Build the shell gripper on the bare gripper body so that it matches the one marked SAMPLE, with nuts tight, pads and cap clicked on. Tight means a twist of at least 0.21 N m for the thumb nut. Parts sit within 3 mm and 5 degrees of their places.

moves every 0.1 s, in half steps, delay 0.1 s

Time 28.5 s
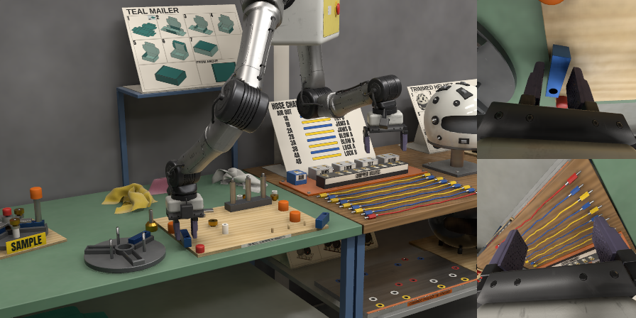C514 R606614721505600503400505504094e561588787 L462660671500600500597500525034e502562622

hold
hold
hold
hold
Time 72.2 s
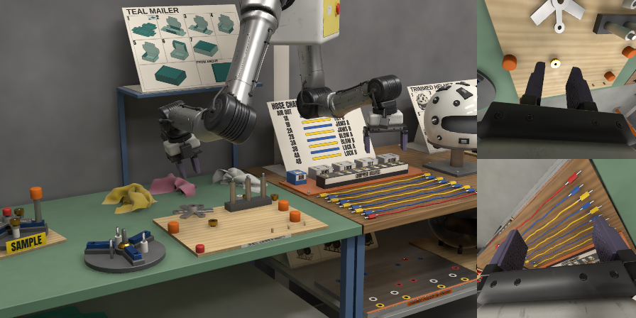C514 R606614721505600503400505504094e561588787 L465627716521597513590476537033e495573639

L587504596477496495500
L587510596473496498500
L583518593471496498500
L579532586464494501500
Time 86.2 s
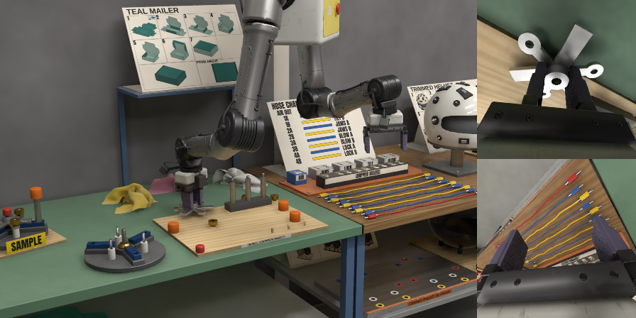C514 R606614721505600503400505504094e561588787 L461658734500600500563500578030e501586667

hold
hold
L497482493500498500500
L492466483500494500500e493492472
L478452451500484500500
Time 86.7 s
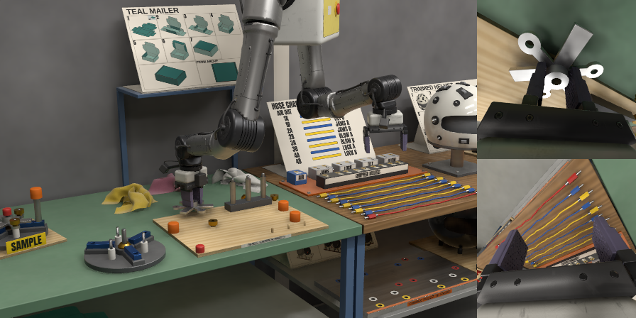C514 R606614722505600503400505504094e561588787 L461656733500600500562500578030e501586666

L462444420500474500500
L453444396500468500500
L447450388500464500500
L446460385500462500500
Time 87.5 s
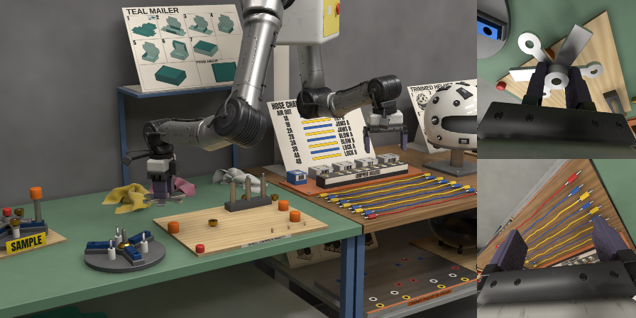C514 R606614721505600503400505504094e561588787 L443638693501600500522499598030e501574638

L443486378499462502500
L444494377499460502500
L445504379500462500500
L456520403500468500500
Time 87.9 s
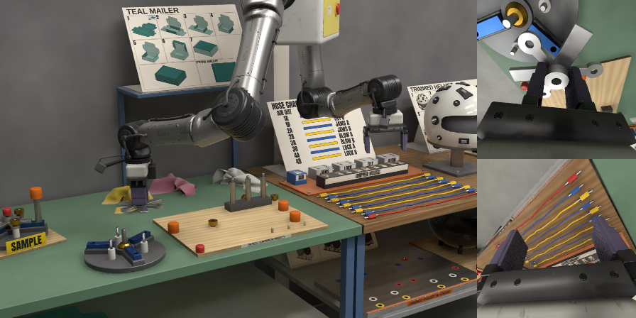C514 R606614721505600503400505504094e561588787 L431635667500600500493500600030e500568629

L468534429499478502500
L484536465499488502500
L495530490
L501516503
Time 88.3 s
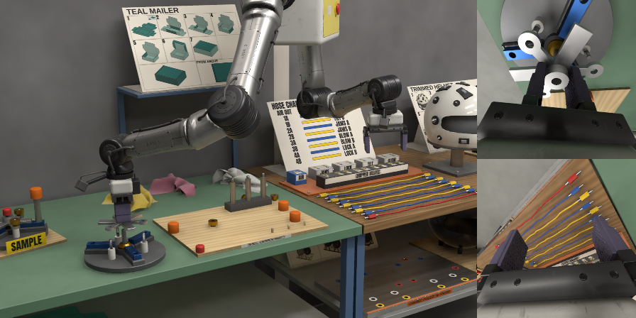C514 R606614721505600503400505504094e561588787 L423641651500600500475500597030e497567629

L501506503
hold
hold
hold
L501500503498500499500
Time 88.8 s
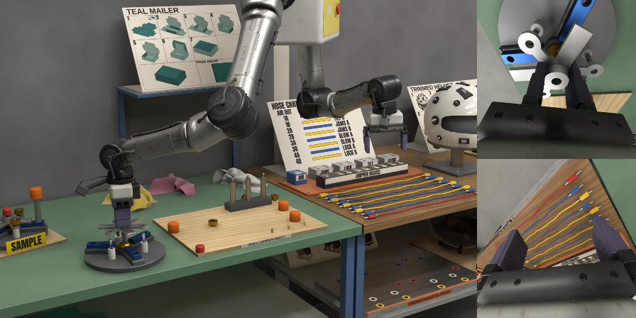C514 R606614721505600503400505504094e561588787 L423643652500600500475500597030e497568631

L501504503
L499510502
L500518500
L501532498
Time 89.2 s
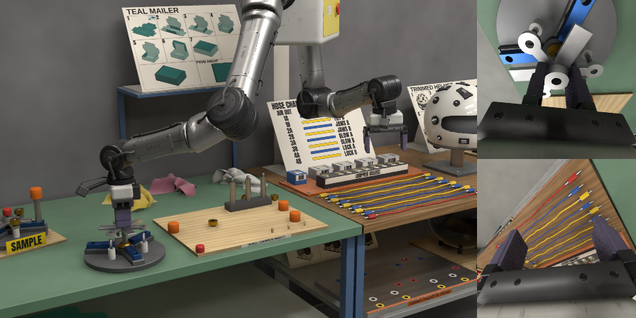C514 R606614721505600503400505504094e561588787 L423644652500600499475501597030e497568631

L502542501
L502536501
L500524500
L500512500
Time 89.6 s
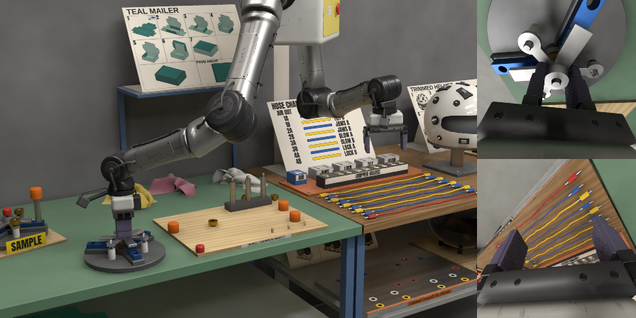C514 R606614721505600503400505504094e561588787 L424651652500600499475501597030e495571635

L500510500
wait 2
L500504500
L502498501503500499500
L502494501
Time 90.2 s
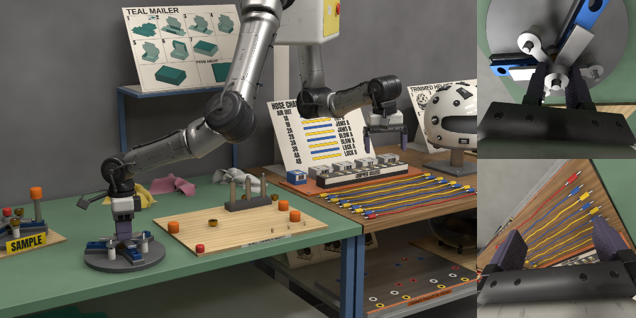C514 R606614721505600503400505504094e561588787 L424652652500600498474502597030e495571635

L502490501500498500500
L502492501500498500500
L500496500
hold
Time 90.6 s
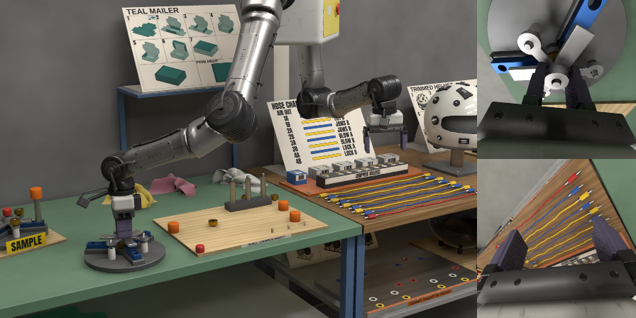C514 R606614721505600503400505504094e561589787 L424651652500600499473501596030e496571635

hold
L500500500503500495500
L500500500505500491500
L500504500
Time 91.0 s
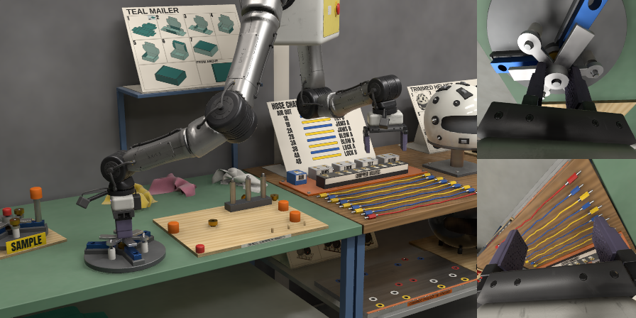C514 R606614721505600503400505504094e561588787 L424651652502600500473500596030e495570635

L500510500
L500512500
L500510500
hold
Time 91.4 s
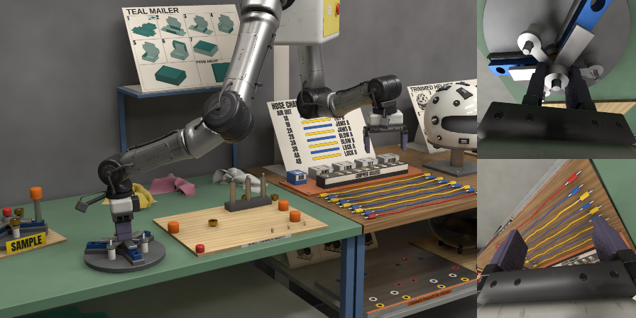C514 R606614721505600503400505504094e561588787 L424652652504600502473500596030e494571636

hold
hold
L500502500500500500514
L500502500500500500509
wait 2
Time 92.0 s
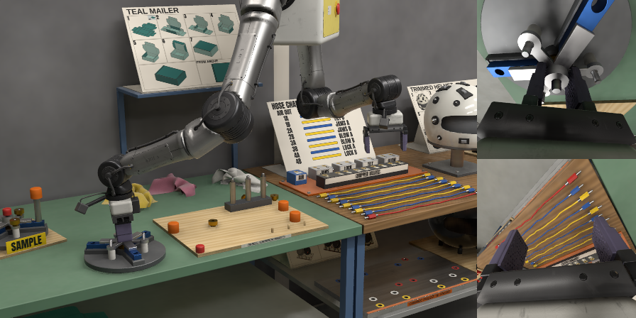C514 R606614721505600503400505504094e561588787 L424653652505600502473499596034e494571637

hold
hold
L500496500
L500482500
L502466501
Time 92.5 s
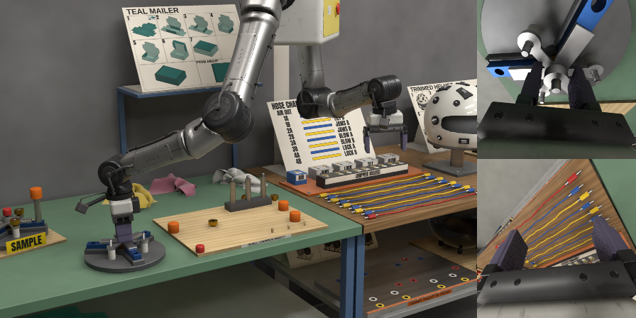C514 R606614721505600503400505504094e561588787 L424653652505600502473499596039e494571637

L509450505500498500500
L520446517500492500503
L548460544500480500500
L577480573500468500500
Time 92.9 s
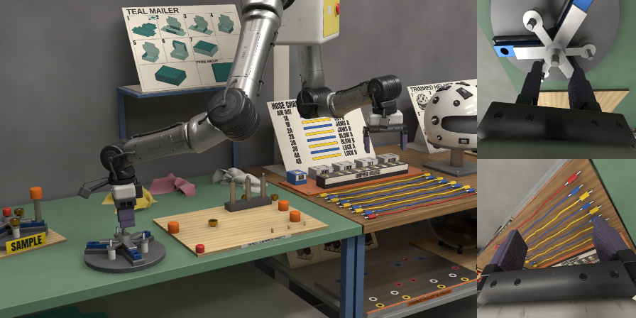C514 R606614721505600503400505504094e561588787 L426642654504600502469500595039e497569632

L597500590499462502500
L601512595497458501500
L601522595497458501500
L601526595499458502500
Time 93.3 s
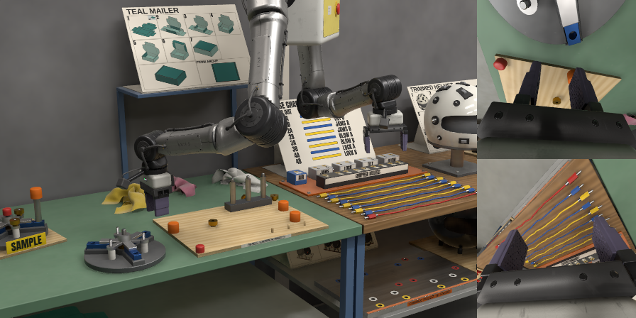C514 R606614721505600503400505504094e561588787 L446642673503600501444500583042e513574635

L602530593499460502500
L599534591499460502500
L590538586499462502500e578518571
L582538576497466501500
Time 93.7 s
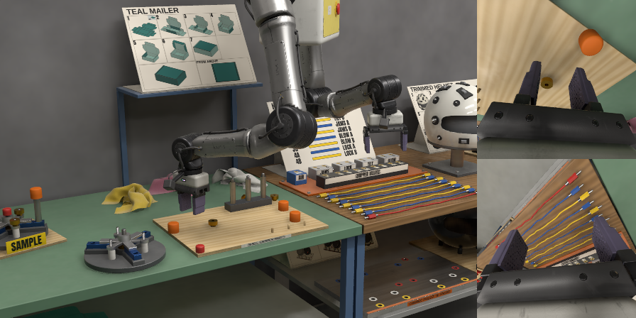C514 R606614721505600503400505504094e561588787 L467649692501600501422500563042e532580649

L559534553497476501500
L536528534500486500500
L513516513500494500500
hold
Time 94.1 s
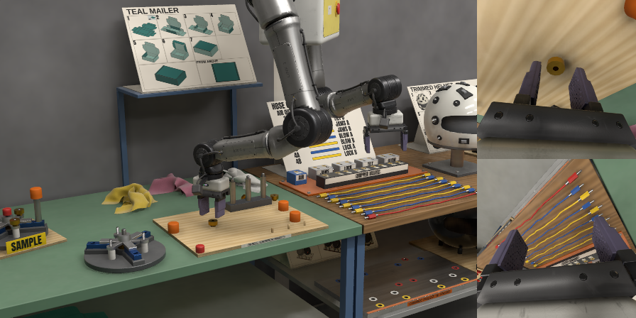C514 R606614722505600503400505504094e561588787 L479656702500600500413500550042e543582660

hold
L500500500
hold
L500500500
L500502500
L498514499
L498526499
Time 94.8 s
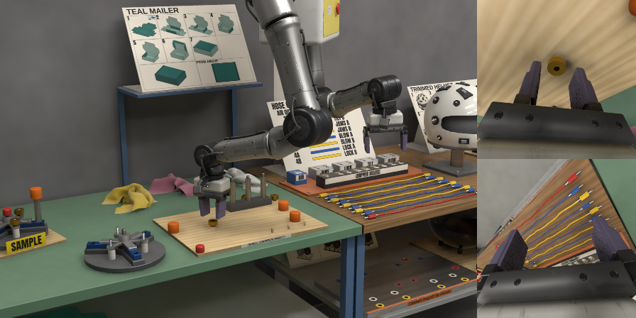C514 R606614721505600503400505504094e561588787 L479656702500600500413501549042e543582661

L498532499
L500528500
L500516500
hold
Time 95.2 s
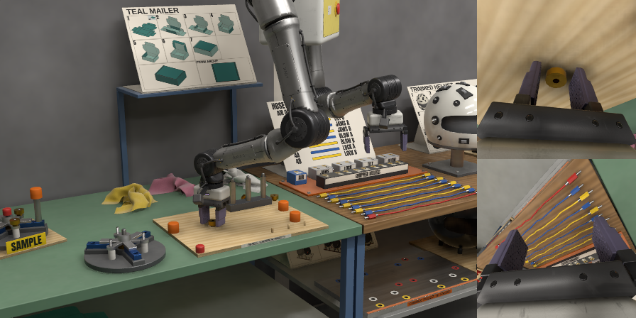C514 R606614721505600503400505504094e561588787 L479662702501600500413501549042e542583662

hold
L500500500500500500460
L500500500500500500460
L500500500500500500460
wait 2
L500500500500500500465
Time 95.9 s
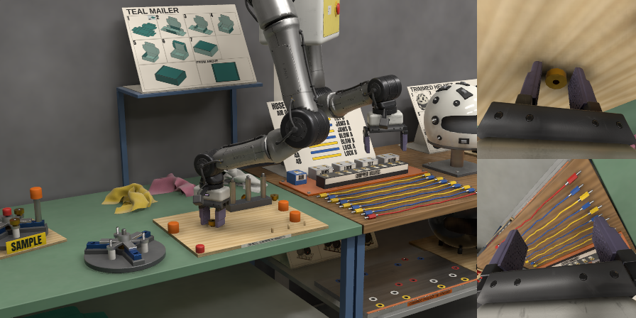C514 R606614721505600503400505504094e561588787 L479662702500600500413501549035e542583663

hold
hold
L500498500
L500486500
L500476500
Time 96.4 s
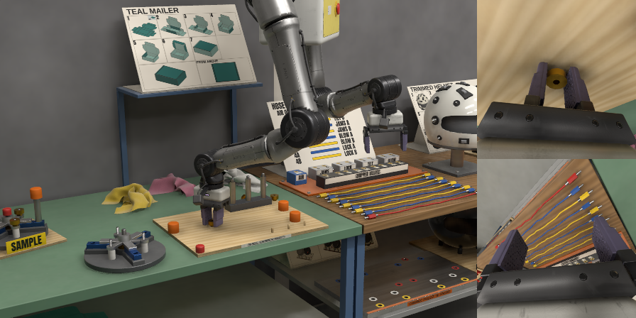C514 R606614721505600503400505504094e561588787 L479662702500600500413501549027e542583663

L500482500
L500494500
hold
hold
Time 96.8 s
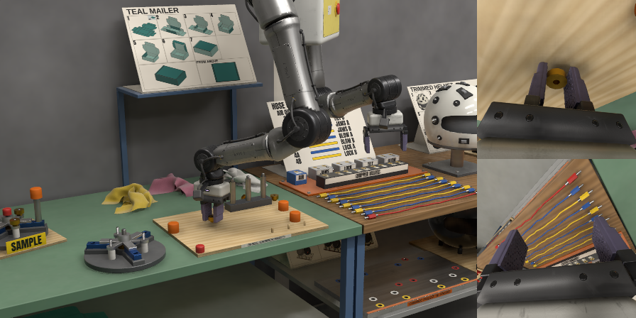C514 R606614721505600503400505504094e561588787 L479659702501600500413501549027e543583662

L496484495
L487468487
L464454464e481494465
L442448441e465494450
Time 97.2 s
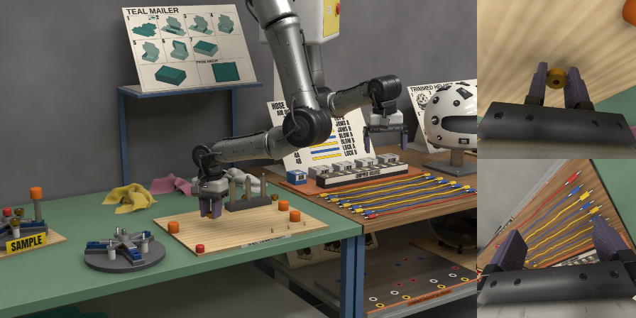C514 R606614722505600503400505504094e561588787 L477655700500600500413500549027e543582661

L422448421
L414456414
L411464412
L410468410
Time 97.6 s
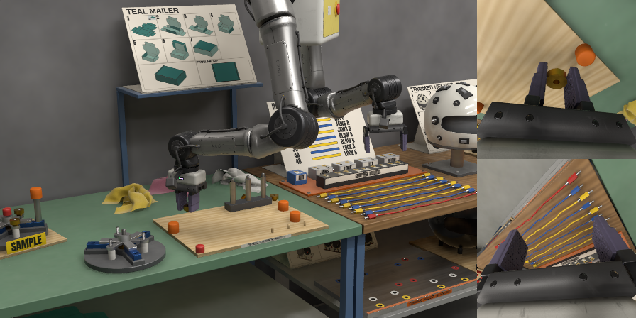C514 R606614721505600503400505504094e561589787 L460645684501600500413500550027e534581650

L409472407
L409478407e429482459
L407484407e427480462
L408488406499500502500e424480470
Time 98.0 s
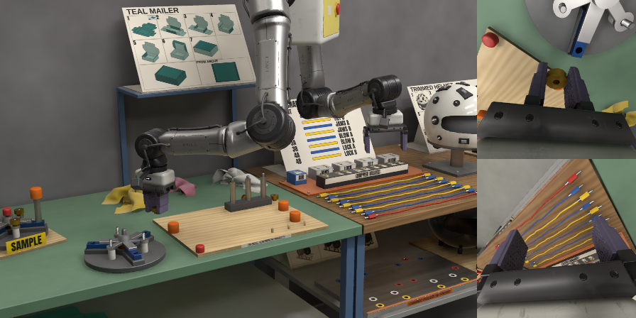C514 R606614721505600503400505504094e561589787 L441639665501600500413501550027e519578642

L408496406e423480481
L412508411e420480489
L427524427
L450536451
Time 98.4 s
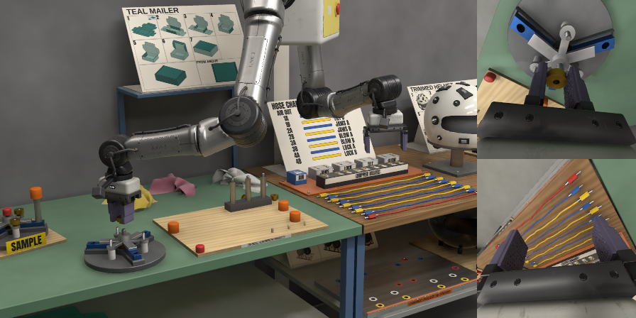C514 R606614721505600503400505504094e561588787 L422640645500600500413500549027e502574637

L477536476
L494530494
L502518501
hold
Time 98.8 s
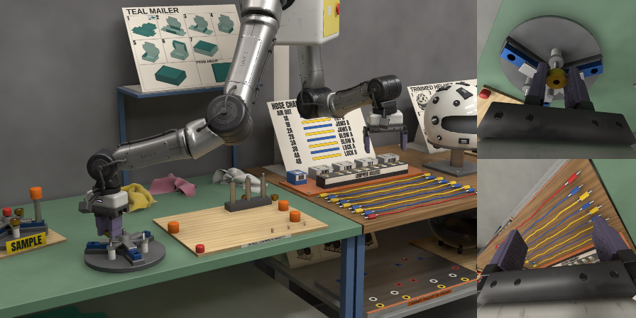C514 R606614721505600503400505504094e561589787 L417647641500600500413500549027e494573640

hold
L502500501
L502504501
L502510501
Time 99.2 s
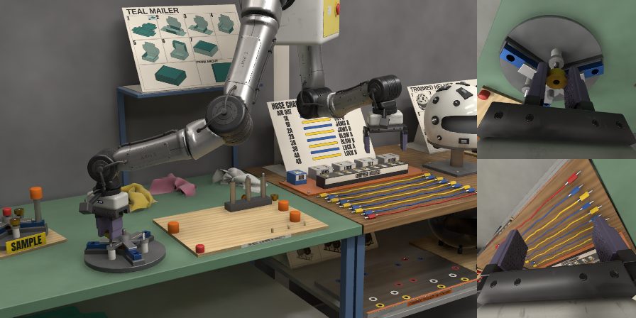C514 R606614721505600503400505504094e561589787 L417647641500600500413500549027e494573640

L499516502
L499520502
L502520501
L502512501
